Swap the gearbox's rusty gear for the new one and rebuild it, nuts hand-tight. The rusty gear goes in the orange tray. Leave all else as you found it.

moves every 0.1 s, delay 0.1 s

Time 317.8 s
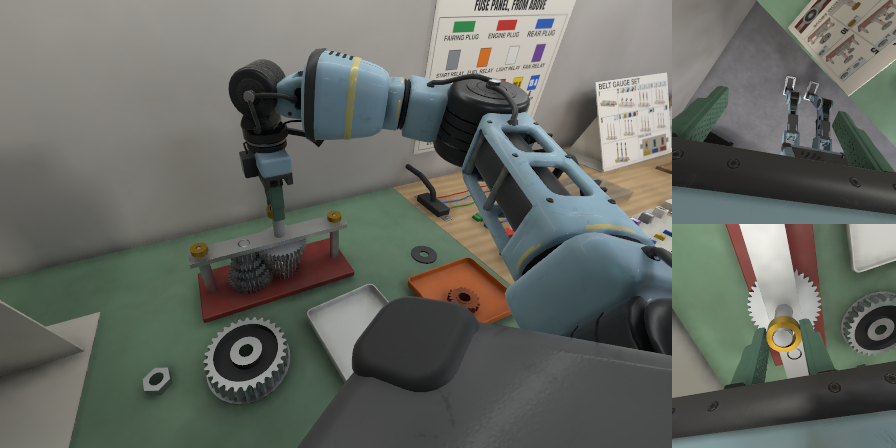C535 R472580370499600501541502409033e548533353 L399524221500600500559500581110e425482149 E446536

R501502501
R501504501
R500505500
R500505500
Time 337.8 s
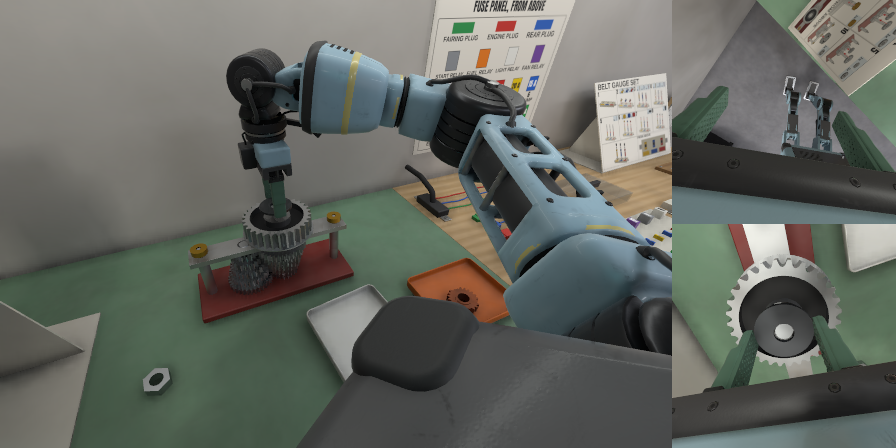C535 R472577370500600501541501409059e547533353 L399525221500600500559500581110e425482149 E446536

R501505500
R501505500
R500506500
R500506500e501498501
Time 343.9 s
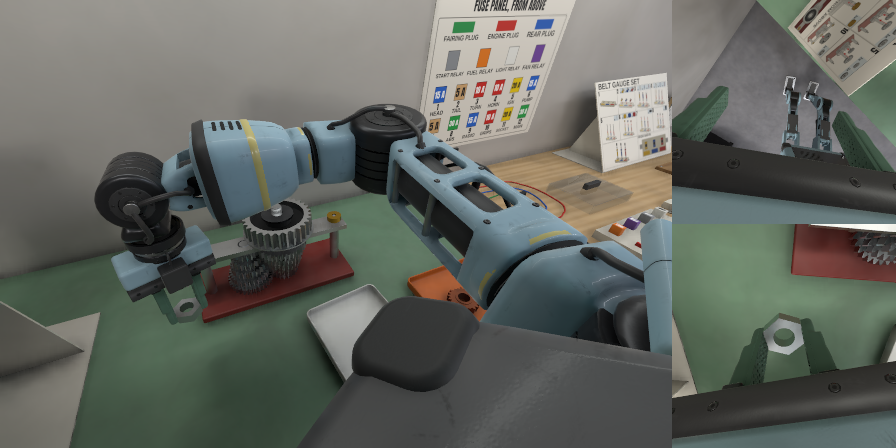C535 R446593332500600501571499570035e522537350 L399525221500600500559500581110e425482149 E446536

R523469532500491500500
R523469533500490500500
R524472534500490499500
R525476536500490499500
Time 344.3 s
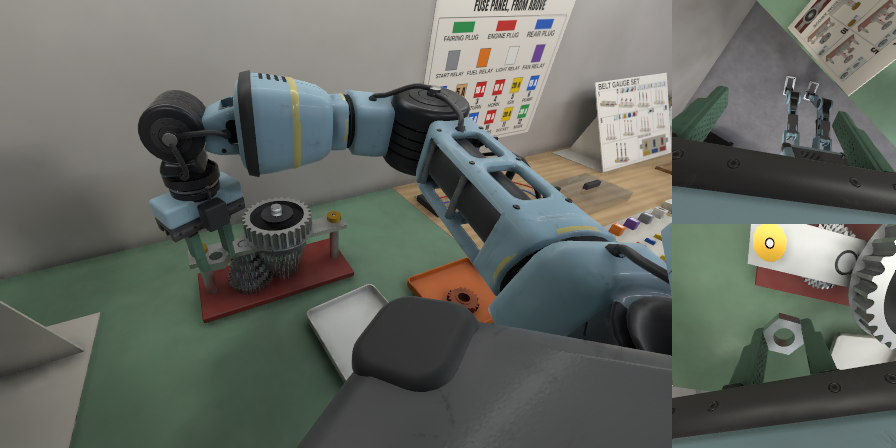C535 R455581345499600501562500579035e534534352 L399525221500600500559500581110e425482149 E446536

R526480538501489500500
R527485539501489500500e523496502
R528493540500489499500e522498501
R526501537500489499500
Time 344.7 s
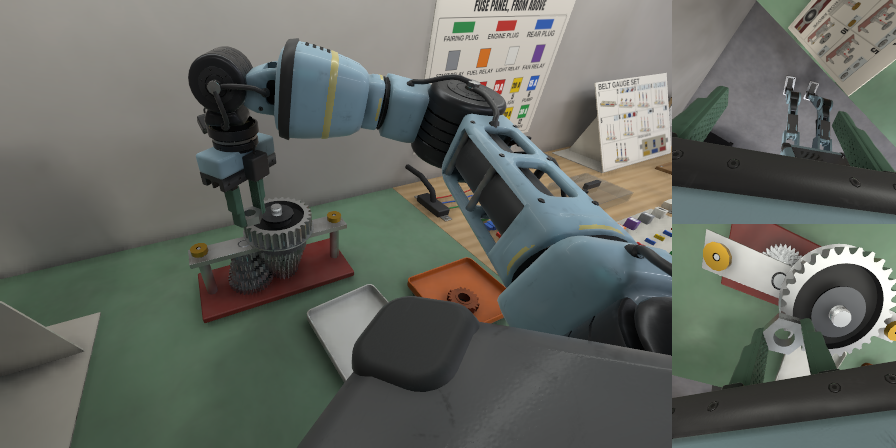C535 R467573362499600501548500588035e544533353 L399525221500600500559500581110e425482149 E446536

R516503523500493500500
R505501508
hold
hold
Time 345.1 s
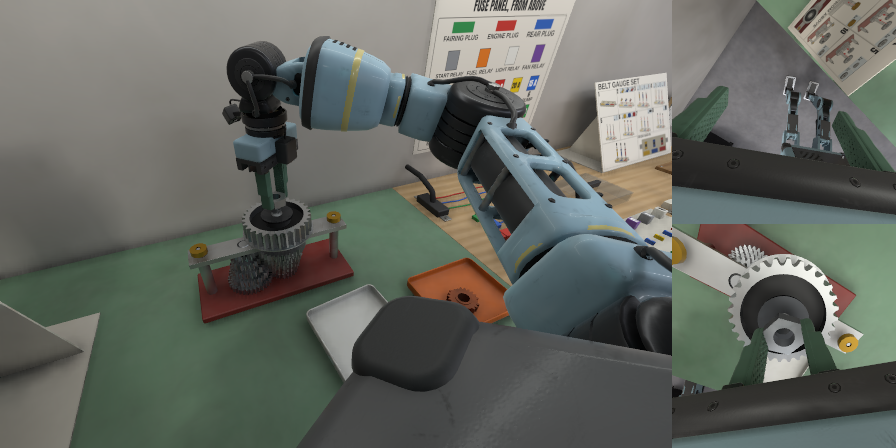C535 R472574370499600501540500592035e547534353 L399525221500600500559500581110e425482150 E446536

hold
hold
R500500500
R500501500
R500503500
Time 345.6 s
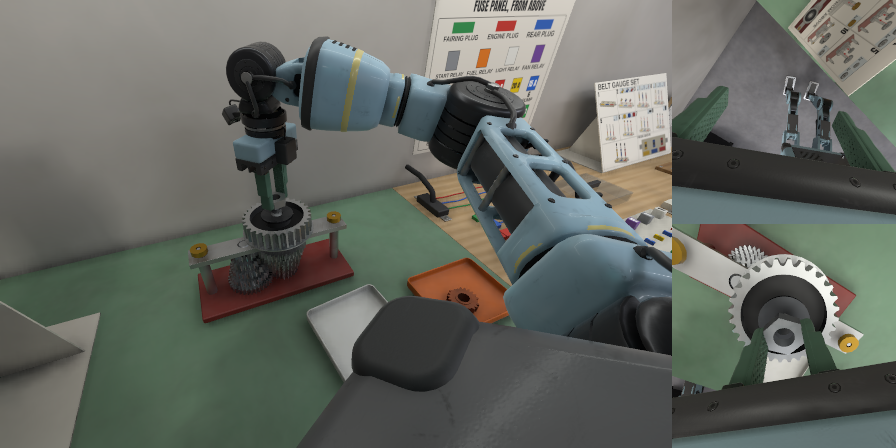C535 R472575370499600501540500592035e547534353 L399525221500600500559500581110e425482150 E446536

R500505500
R500506500
R500505500
R500505500
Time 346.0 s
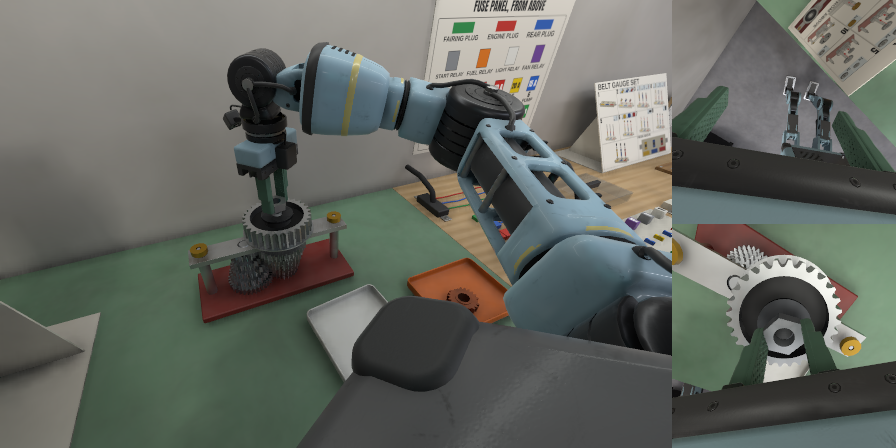C535 R472577370499600501540500592035e547535354 L399525221500600500559500581110e425482149 E446536

R500504500
R500503500
hold
hold
R500500500500523500500
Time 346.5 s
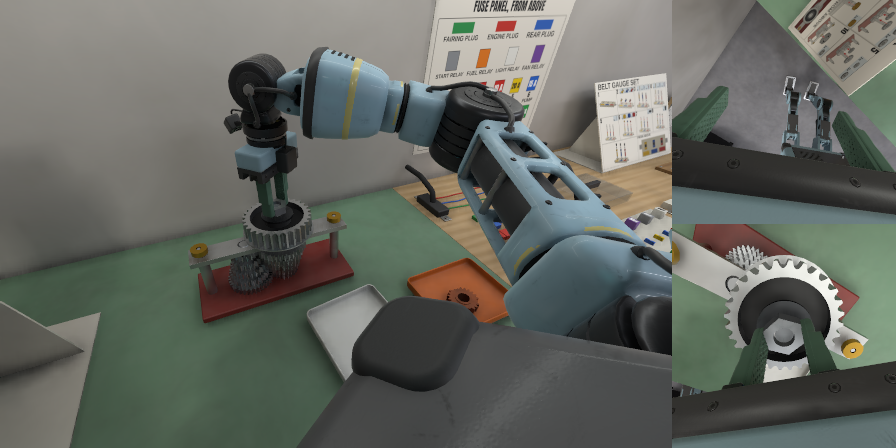C535 R472578370499600501540500592035e548535354 L399525221500600500559500581110e425482150 E446536

R500501500500545500500
R500501500500553500500e499497500
R500501500500554500500
R500501500500554500500
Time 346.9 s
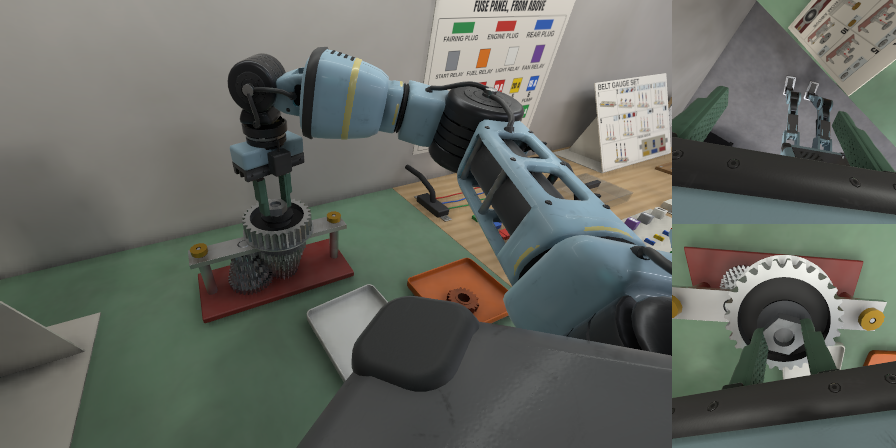C535 R472578370500600501592500540035e547534354 L399525221500600500559500581110e425482150 E446536

R500501500500554501500
R500501500501554501500e502497500
R500501500501554501500
R500501500501554501500
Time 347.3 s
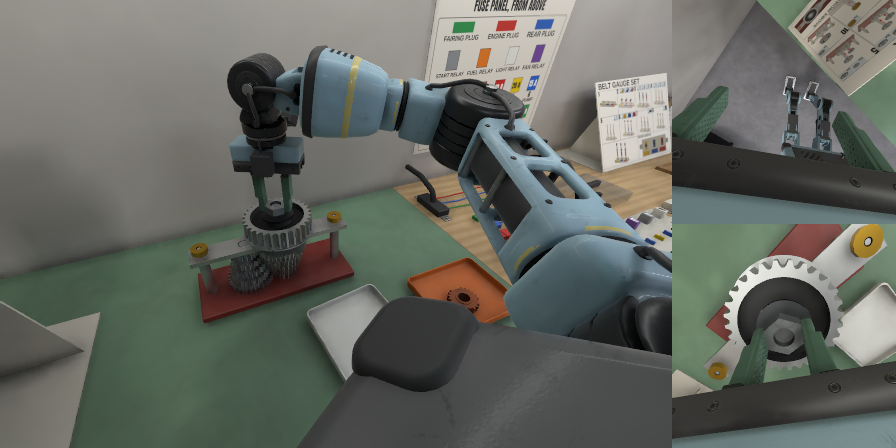C535 R472578370500600501595500470035e547534353 L399525221500600500559500581110e425482150 E446536

R500501500501554501500
R500501500501554501500e502497500
R500501500501554501500
R500501500501554501500
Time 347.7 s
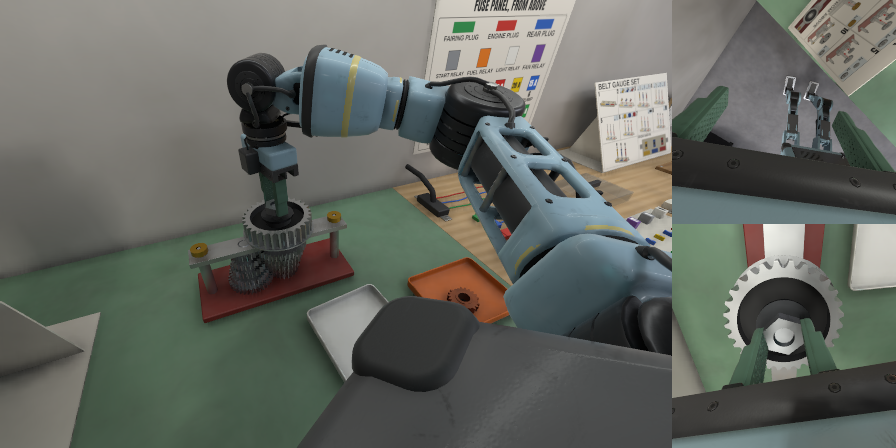C535 R472578370500600500534500406035e547533353 L399525221500600500559500581110e425482150 E446536

R500501500502554501500
R500501500502554501500e503497500
R500501500502554501500
R500501500501554501500
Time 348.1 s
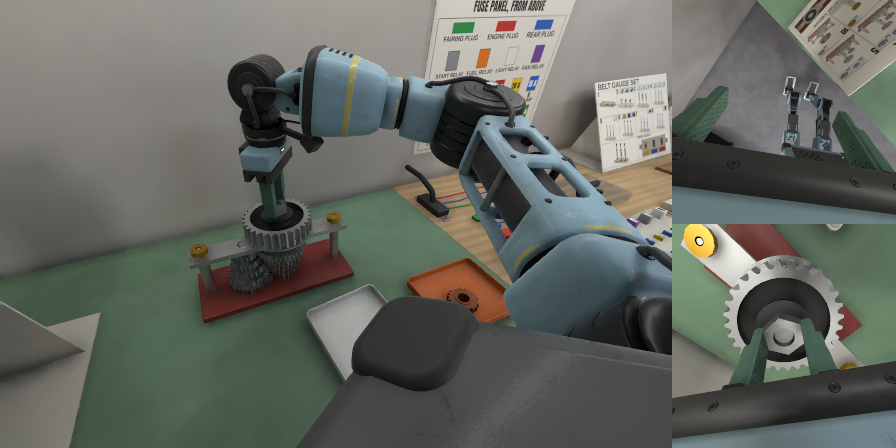C535 R472579370500600500463500407035e547533353 L399525222500600500559500581110e425482150 E446536

R500501500501554500500
R500501500501554500500e501496499 Le500501500
R500501500501553500500
R500501500501553500500
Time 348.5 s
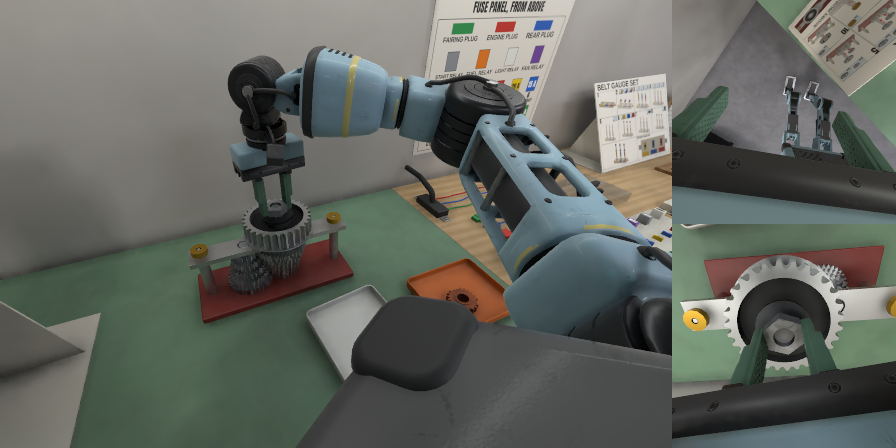C535 R472578370500600500404500472035e547532353 L399525221500600500559500581110e424482150 E446536

R500501500501554500500
R500501500501554500500e501497499
R500501500501554500500
R500501500501554500500
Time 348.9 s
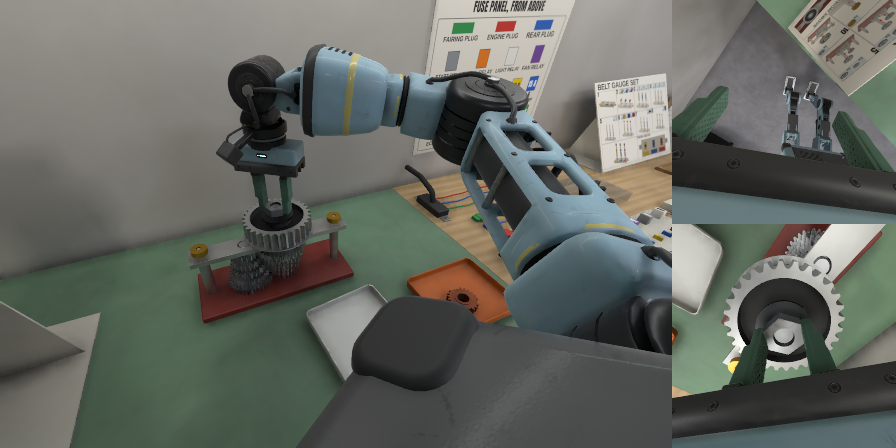C535 R472579370500600500410500543035e548531353 L399525222500600500559500581110e424482150 E446536

R500501500501554500500
R500501500501554500500e500496499
R500501500501550500500
R500501500501531500500
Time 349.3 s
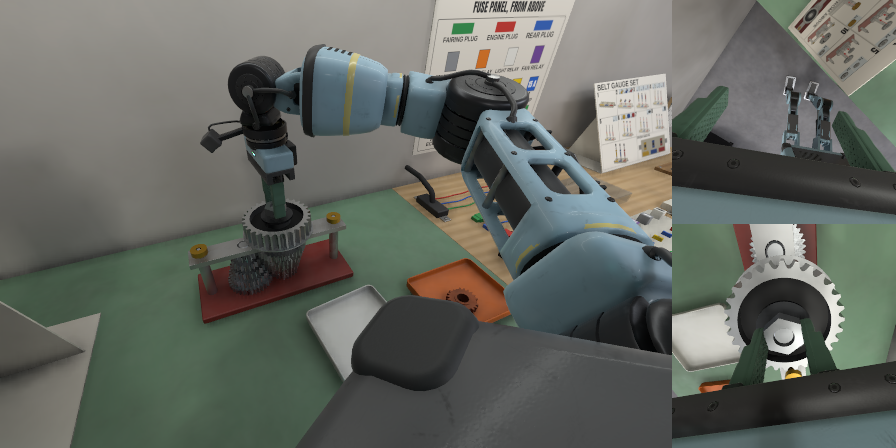C535 R472579370500600500477500597035e547531353 L399525222500600500559500581110e424483150 E446536

hold
hold
R500501500501500500500
hold
R500500500500500500500
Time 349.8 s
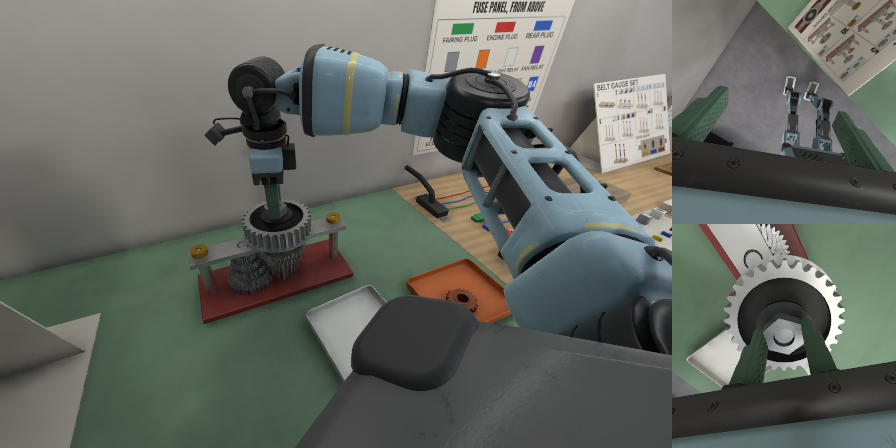C535 R472579370500600500487500599035e548531353 L399525222500600500559500581110e424483150 E446536

hold
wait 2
R500500500500499500515
hold
R500500500500500500500
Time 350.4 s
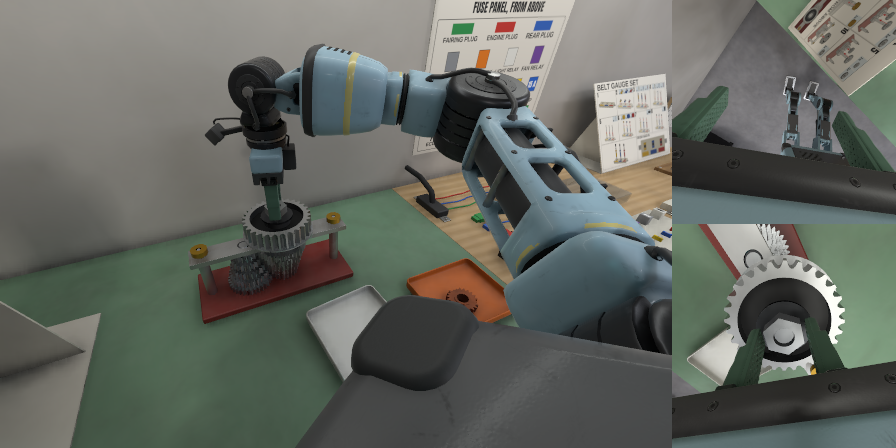C535 R472579370500600500487500599050e548531353 L399525222500600500559500581110e424483150 E446536

hold
R500500500500499500500
R500500500501482500500
R500501500501460500500
R500501500501450499500
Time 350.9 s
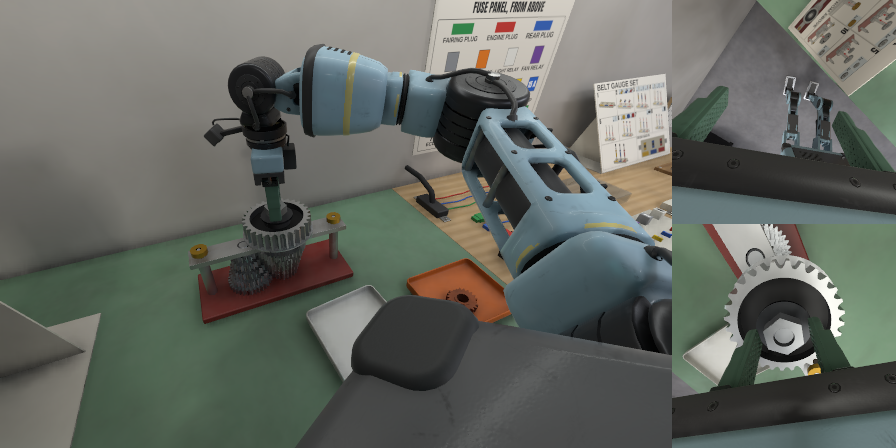C535 R472579370500600501468499595050e548531353 L399525222500600500559500581110e424483150 E446536

R500500500501447499500
R500500500500447500500e500501500
R500500500500447500500
R500500500500447499500
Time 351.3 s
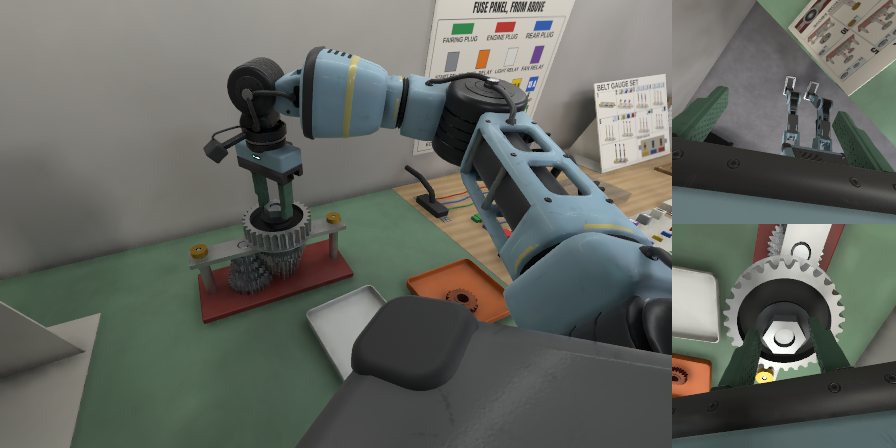C535 R472579370499600501406499533050e548532353 L399525222500600500559500581110e424483150 E446536

R500500500500448499500
R500500501500448499500e500500501
R500500500500447499500
R500500500500447500500
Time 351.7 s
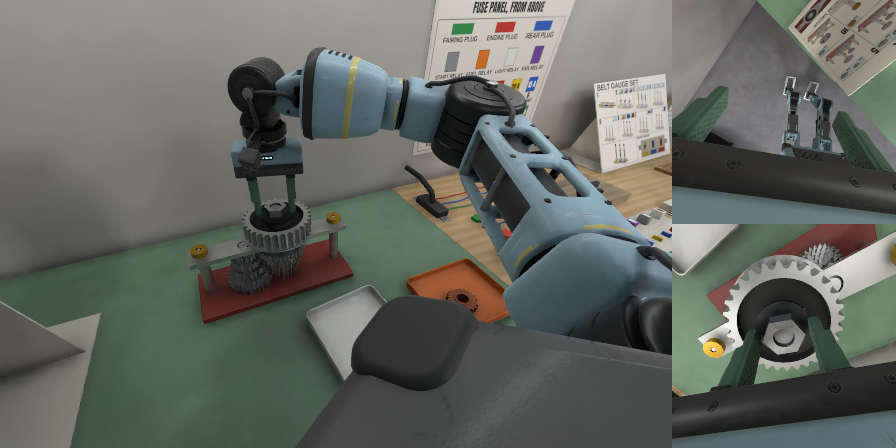C535 R472579370500600501410501455050e547533353 L399525222500600500559500581110e424483150 E446536

R500500500500447500500e501499501
R500500500500447499500
R500500500500447499500
R500501500500447499500
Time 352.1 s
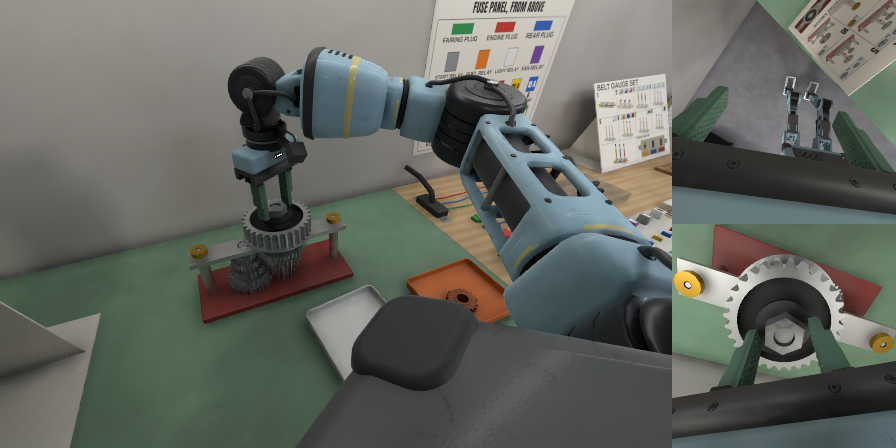C535 R472579370500600501461501408050e547534353 L399525222500600500559500581110e424483150 E446536

R500500500500447500500
R500499500500447500500
R500500500500447499500e500499500
R500500500500447499500
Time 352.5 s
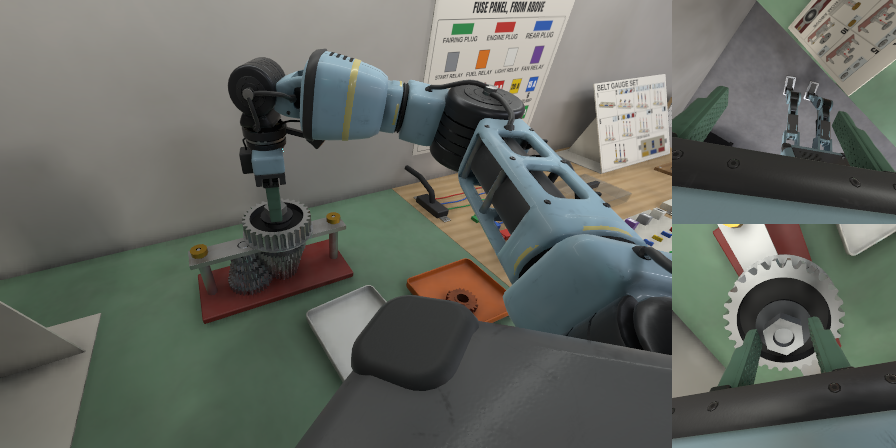C535 R472579370500600501549501413050e547534354 L399525222500600500559500581110e424483150 E446536

R500500500500448499500
R500501500500448499500
R500500500500447499500
R500500500500447499500e500499500
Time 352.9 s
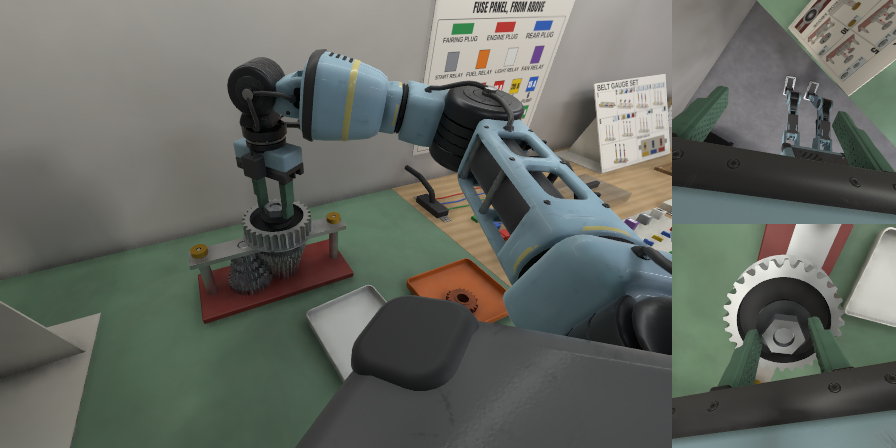C535 R472579370500600502597501474050e547536354 L399525222500600500559500581110e424482150 E446536

R500500500499447499500
R500499500500447499500
R500500500500449500500
R500500500500465500500
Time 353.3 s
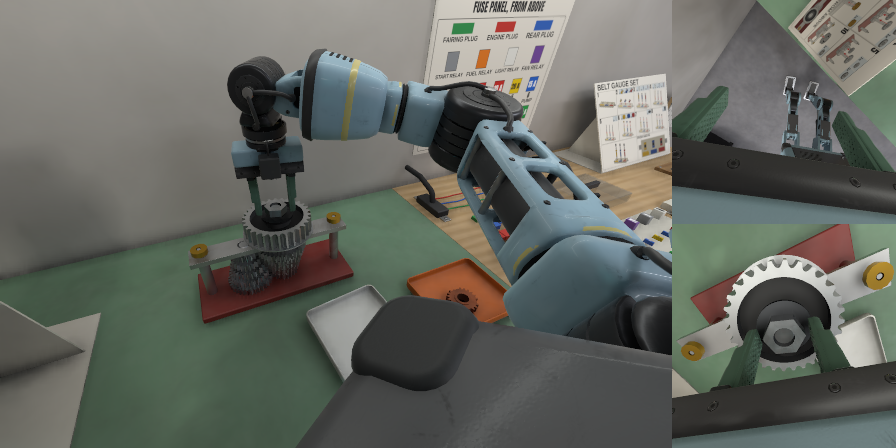C535 R472579370500600501590500543050e547536354 L399525222500600500559500581110e424482150 E446536

hold
R500500500500498500500
R500500500500500500460
R500500500500500500460
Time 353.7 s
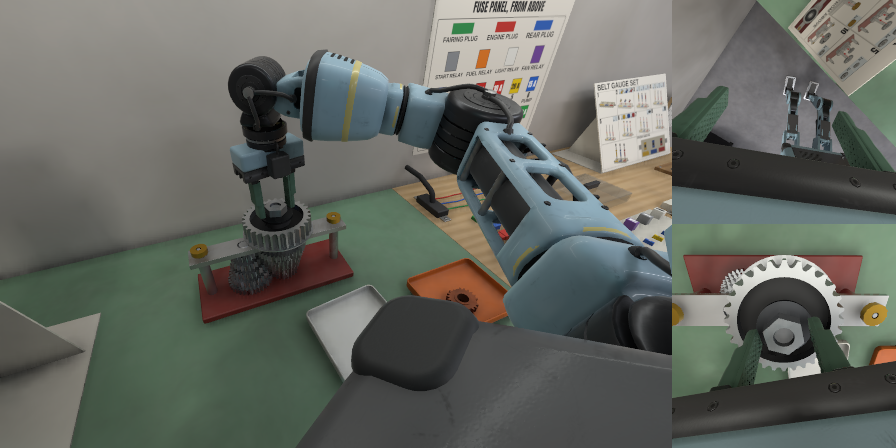C535 R472579370499600501579500561050e548536354 L399525222500600500559500581110e424482150 E446536

R500500500500500500460
R500500500500500500490
R500500500500501500490
R500500500500518500490e499496500
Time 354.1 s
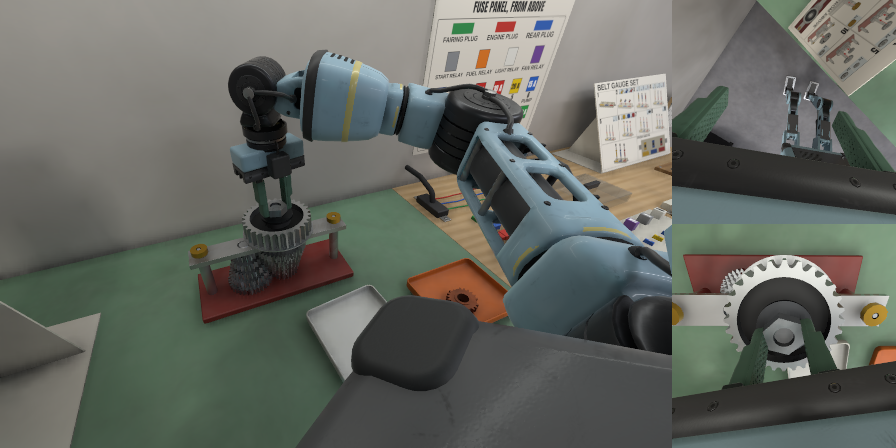C535 R472579370499600501579500561035e547536354 L399525222500600500559500581110e424482150 E446536

R500500500500540500500
R500500500500551501500
R500500500500553501500
R500500500500553501500e499497500
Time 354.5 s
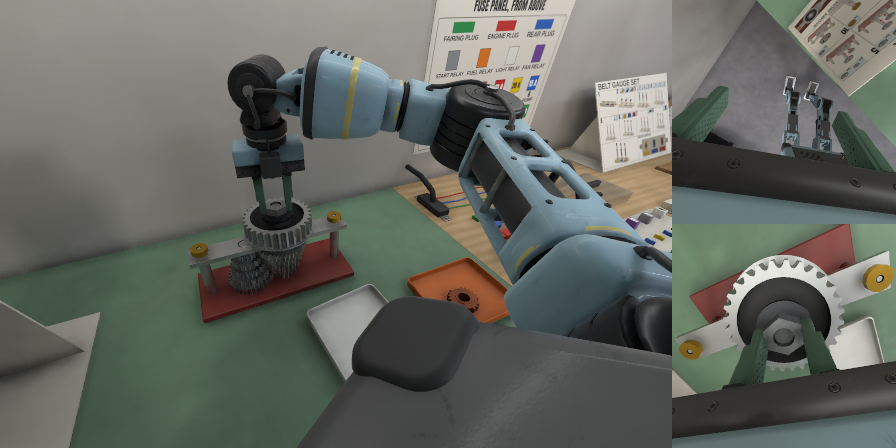C535 R472578370500600501600500506035e548535353 L399525221500600500559500581110e425482149 E446536

R500500500500552501500
R500500500500553501500
R500500500500553502500
R500500500501553502500e502498500
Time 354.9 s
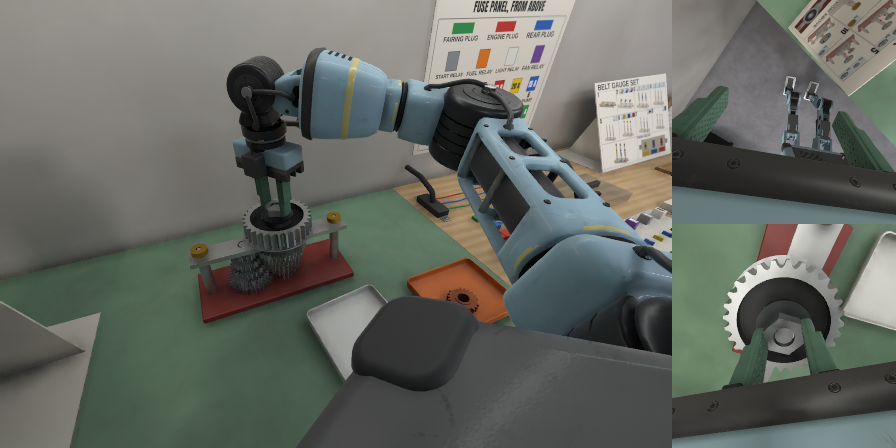C535 R472579370501600501574500433035e547535354 L399525221500600500559500581110e425482150 E446536

R500500500501553501500
R500500500501553501500
R500500500501553501500e502497500
R500500500502553501500
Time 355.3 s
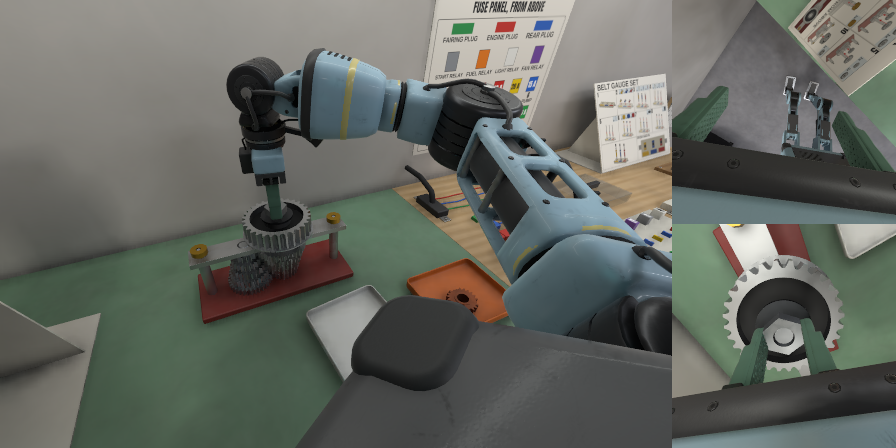C535 R472579370501600500493500400035e547534353 L399525222500600500559500581110e424482150 E446536

R500500500502553501500
R500500500502553501500
R500500500502553501500e502498500
R500500500502553501500
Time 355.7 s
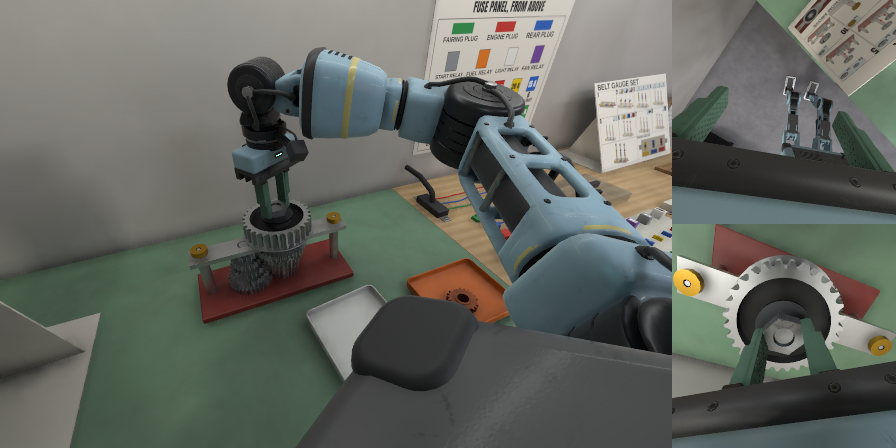C535 R472579370500600500430500429035e547533353 L399525222500600500559500581110e424482149 E446536

R500500500501553501500
R500500500501553501500e501497500
R500500500501553501500
R500500500501553501500
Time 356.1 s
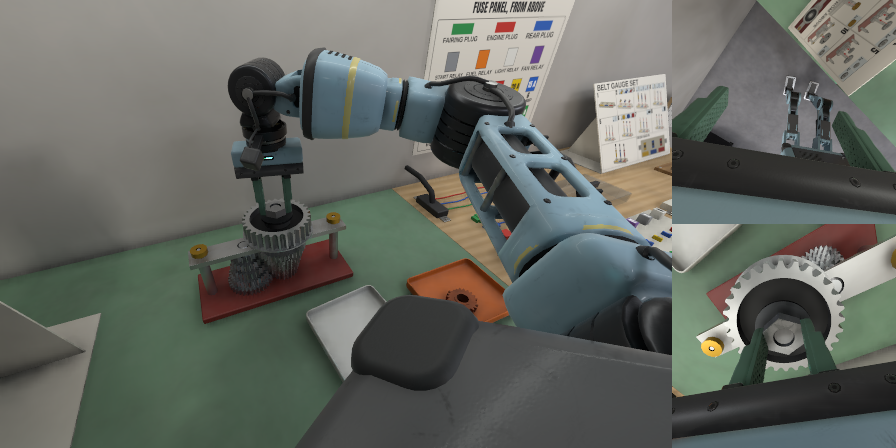C535 R472580370500600500400500501035e547533353 L399526222500600500559500581110e424483150 E446536

R500500500501553501500e501497500
R500500500501553501500
R500500500501553501500
R500500500501554501500
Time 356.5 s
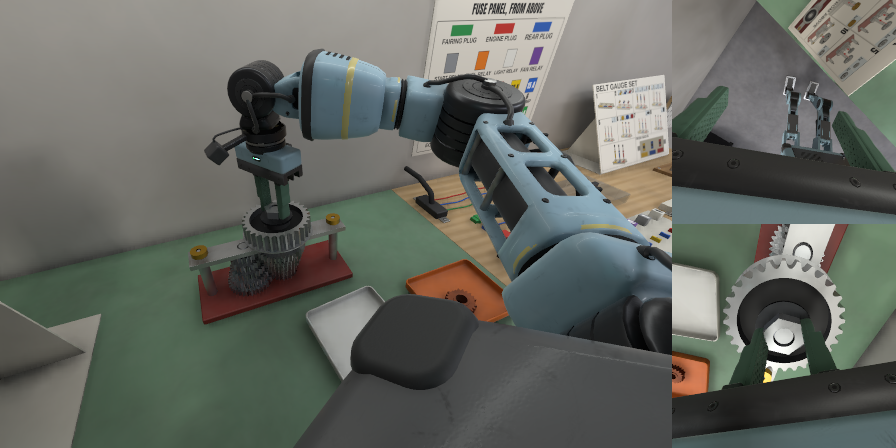C535 R472580371500600500439500579035e547533353 L398526222500600500559500581110e424483150 E446536

R500500500501552501500e501496499 Le500501500
R500500500501535501500
hold
hold
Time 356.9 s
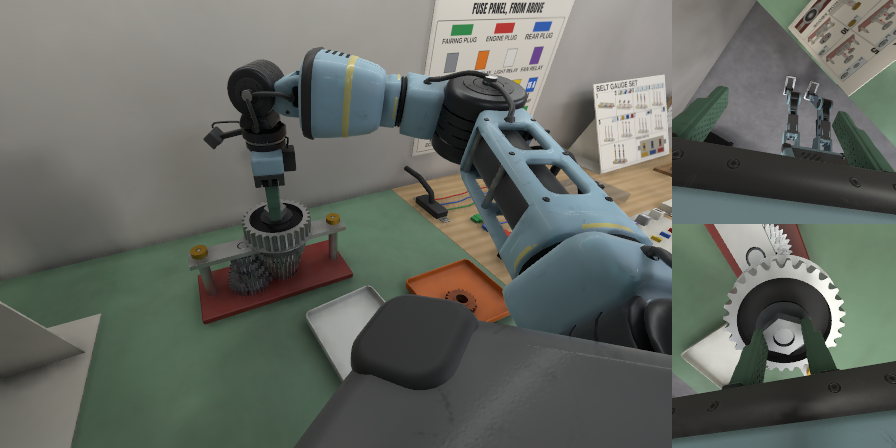C535 R472580370500600500487500599035e547531353 L398526222500600500559500581110e424483150 E446536

hold
R500500500501500500515
hold
hold
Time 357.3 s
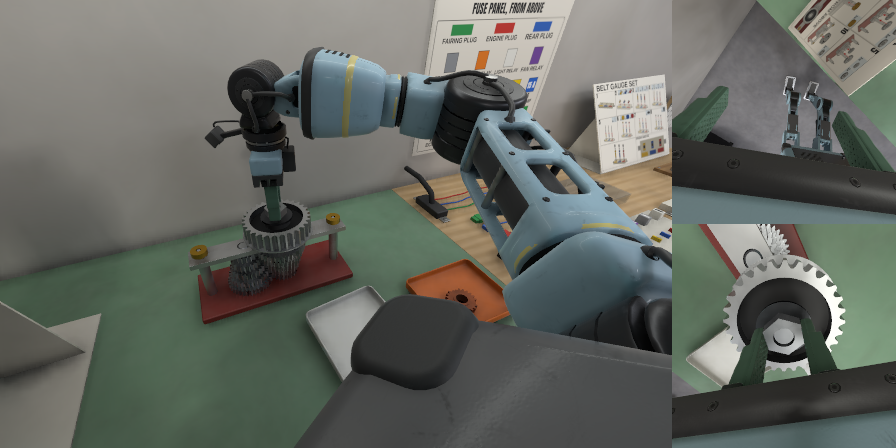C535 R472580370500600500487500599049e547531353 L398526222500600500559500581110e424483150 E446536

R500500501501500501500
R500500500501492501500
R500500500500471500500
R500500500500454499500
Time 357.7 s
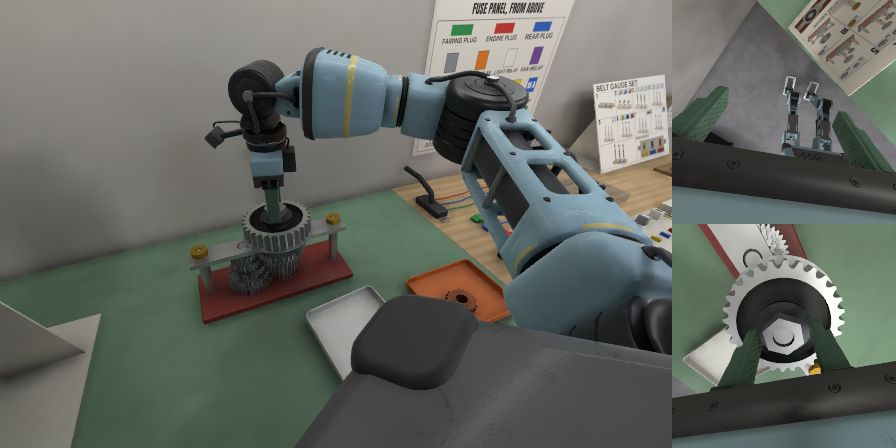C535 R472580371499600501468499595050e548532353 L398526222500600500559500581110e424483150 E446536

R500500500500448499500
R500500500500447499500
R500500500500447499500e500499500
R500500500500447500500
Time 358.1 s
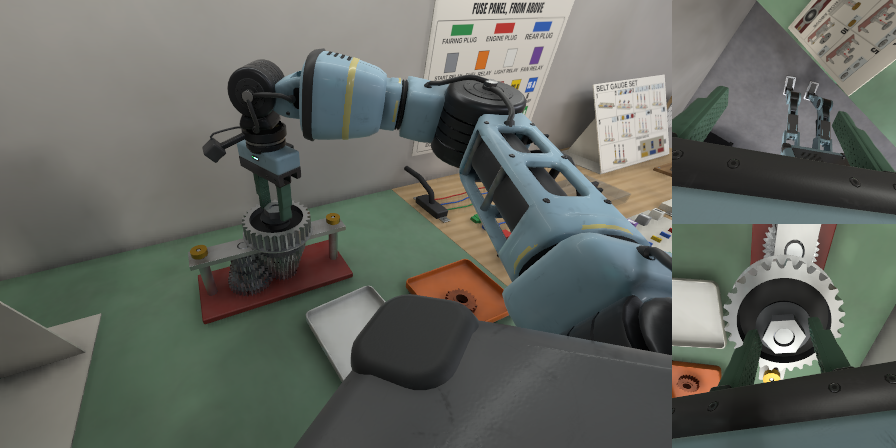C535 R472580371500600501410500543050e547533353 L398526222500600500559500581110e424483150 E446536

R499500500500447500500
R500501500500447499500
R500499500500447499500
R500500500500447499500e501499500
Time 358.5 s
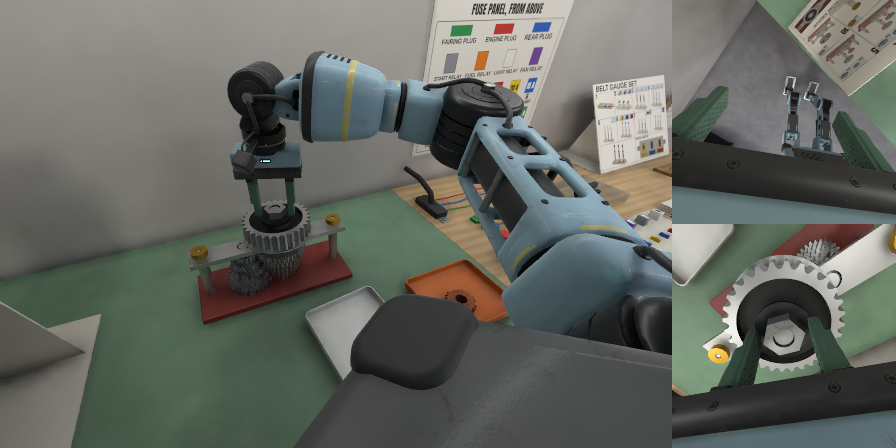C535 R471580371500600501404500474050e547534354 L398527222500600500559500581110e424483150 E446536

R500500500500448500500
R500500500500447500500
R500500500500447499500
R500501500500447499500
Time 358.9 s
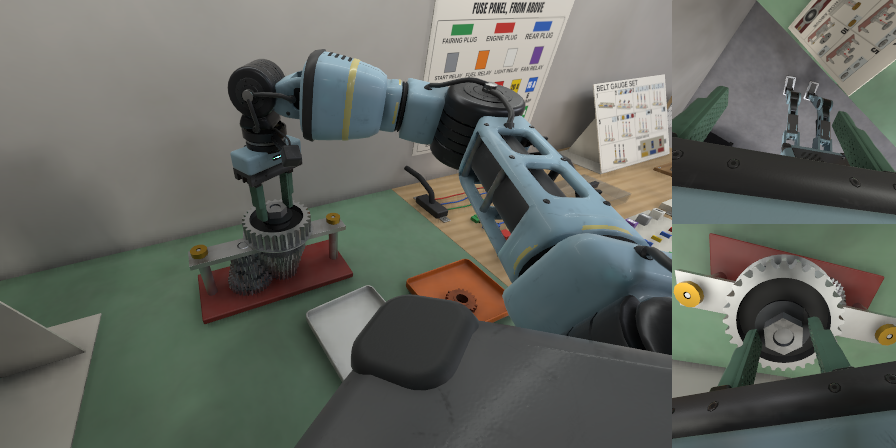C535 R472580371500600501452501412050e547534354 L399526222500600500559500581110e424483150 E446536

R500500500500447500500e499500501
R500500500500447500500
R500499500500447499500
R500499500500447499500
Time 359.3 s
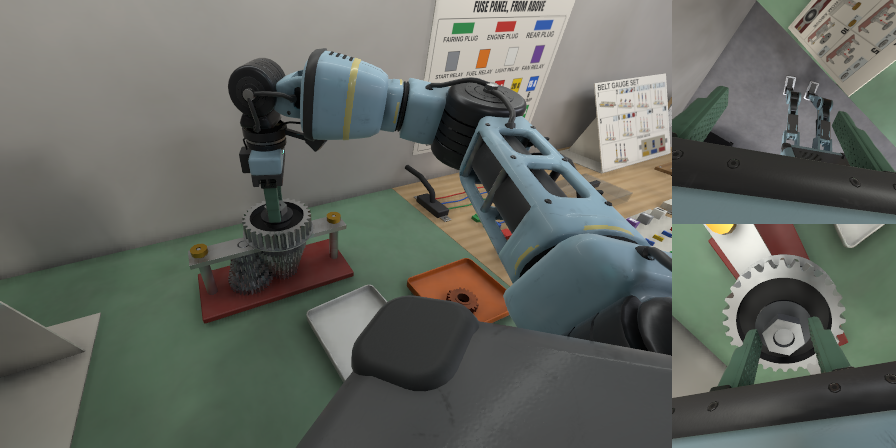C535 R472579370500600501540501408050e548534353 L399525222500600500559500581110e424482150 E446536

R500501500500447499500e500499500
R500500500500447499500
R500499500500447499500
R501501500500447499500
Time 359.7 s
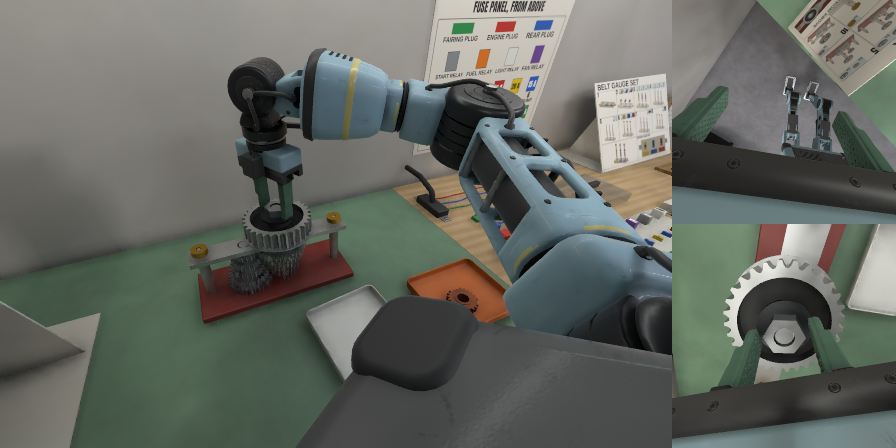C535 R472579370500600502590501456050e547535354 L399525222500600500559500581110e424482150 E446536

R500500501500447500500
R500500500499447499500e499499500
R500500500500448499500
R500500500500456500500
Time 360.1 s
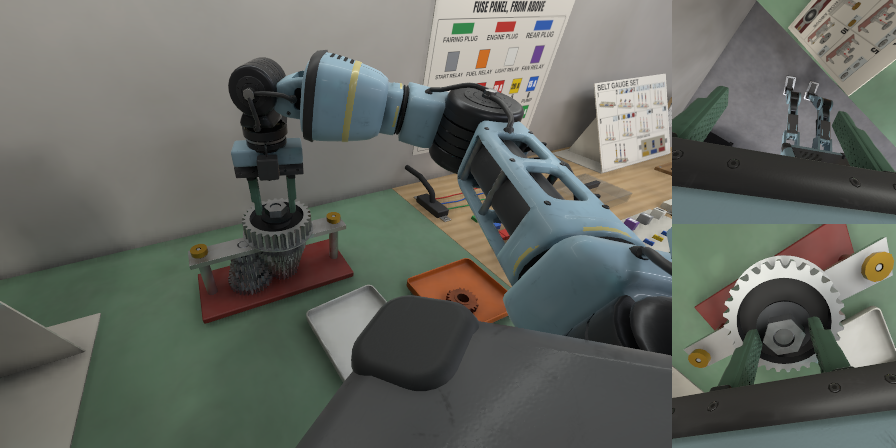C535 R472579370500600501594500534050e547535354 L399525222500600500559500581110e424482150 E446536

R500501500500476499500
hold
R500500500500499500500
R500500500500500500460
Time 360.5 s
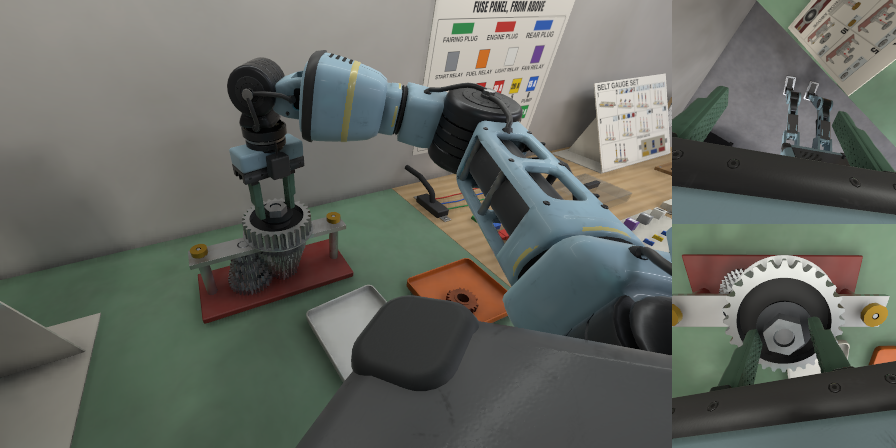C535 R472579370500600501579499561050e547536354 L399525222500600500559500581110e424482150 E446536

R500500500500500500460
R500500500500500500460
R500500500500500500464
hold
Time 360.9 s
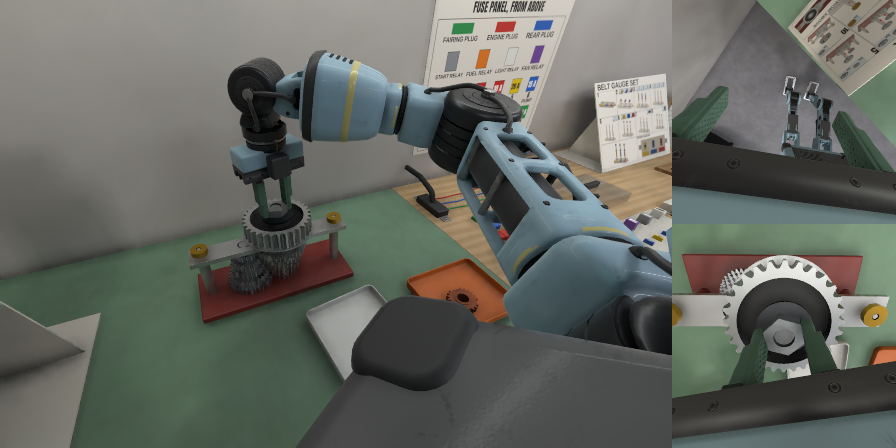C535 R472579370500600501579499561035e547536354 L399525222500600500559500581110e424482150 E446536

hold
R500500500500509500500
R500500500500529501500
R500500500500546501500e500498500
R500500500500552501500
